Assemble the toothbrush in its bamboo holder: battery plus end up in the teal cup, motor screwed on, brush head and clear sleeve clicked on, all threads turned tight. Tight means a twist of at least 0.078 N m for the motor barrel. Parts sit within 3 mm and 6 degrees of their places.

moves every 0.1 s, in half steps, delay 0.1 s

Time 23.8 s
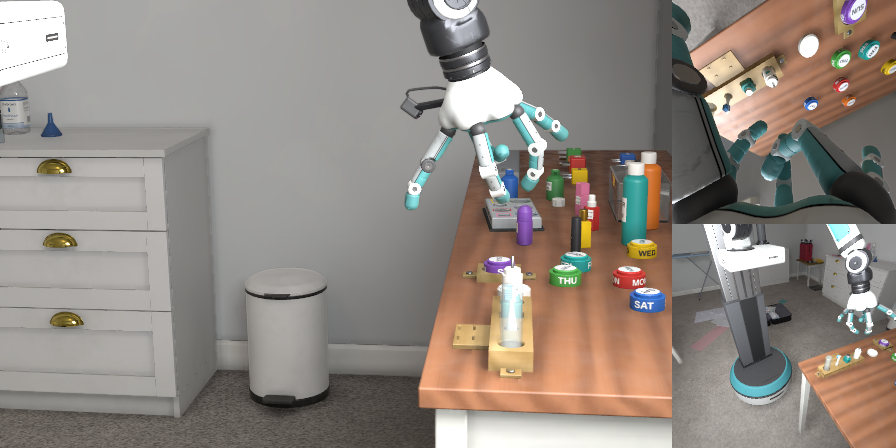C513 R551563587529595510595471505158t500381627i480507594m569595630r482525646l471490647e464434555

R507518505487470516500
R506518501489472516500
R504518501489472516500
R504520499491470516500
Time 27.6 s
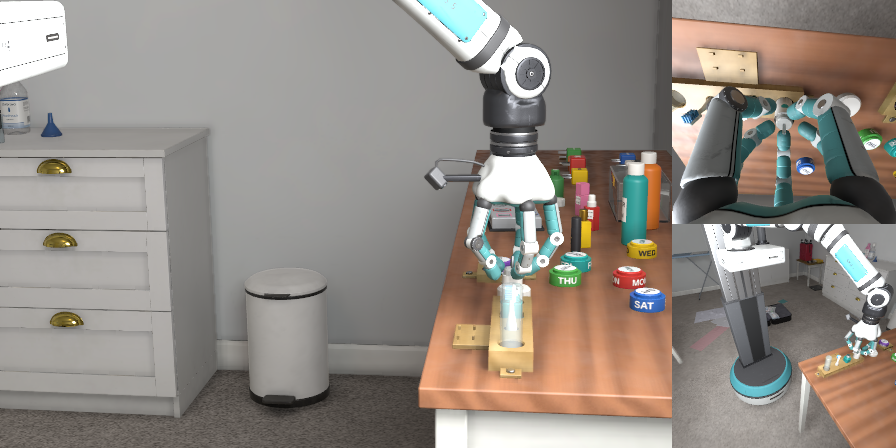C513 R554591587500600500586500550035t500472644i521493643m516522644r487517643l480493643e475471558

R498502498
hold
hold
Rl499500500
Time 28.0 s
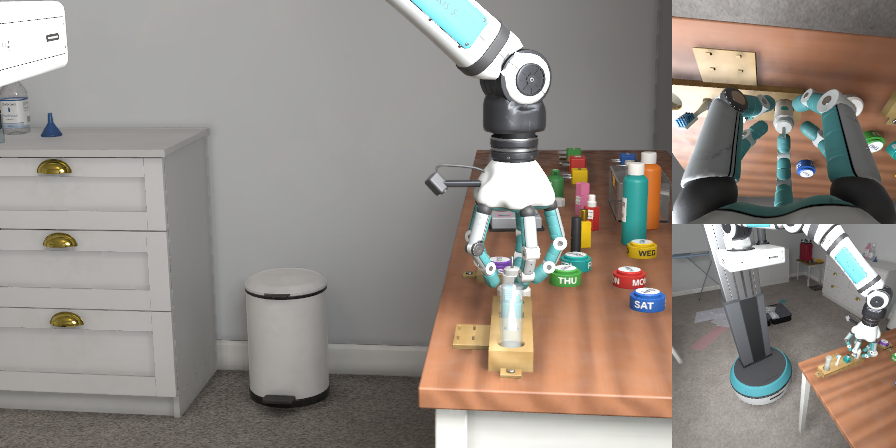C513 R554592587500600500586500550046t500469646i530490647m518526647r482525646l471490647e475472558

Rt500501500i498501500m499499500r501499500l501501500
Rt500505500i495502500m498496500r502497500l505502500
hold
Rt500505500i495502500m497496500r503496500l505501500
Rt500505500i495501500m497496500r503496500l505502500
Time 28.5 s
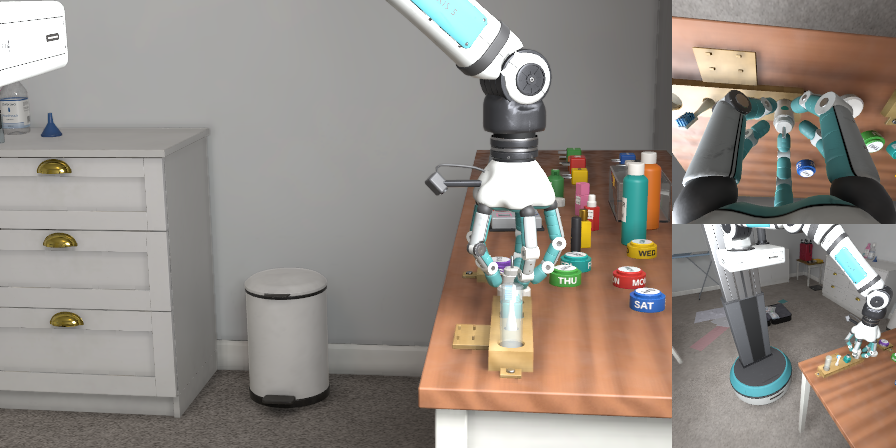C513 R554592587500600500586500550037t500474646i525492647m516522647r484522646l475492647e475472558

Rt500505500i495501500m497496500l505502500
Rt500505500i495501500m497496500r503496500l505502500
Rt500505500i495502500m497496500r503496500l505502500
Rt500505500i495502500m497496500r503496500l505501500
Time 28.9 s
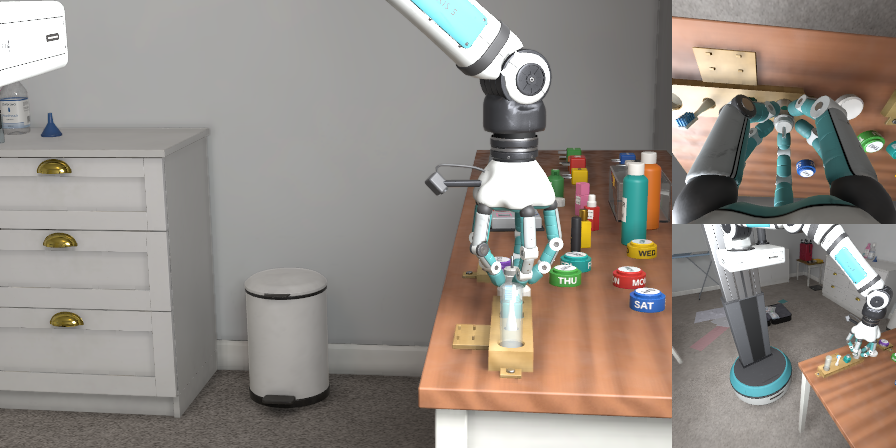C513 R554592587500600500586500550026t500480647i520493647m513518647r487518647l481494647e475472558

Rt500505500i494502500m497496500r503496500l505501500
Rt500503498i494502497m497495497r503496497l506502497
Rt500511494i483505490m490486491r510487491l516505490
Rt500518488i474508481m484478482r516479482l526508481
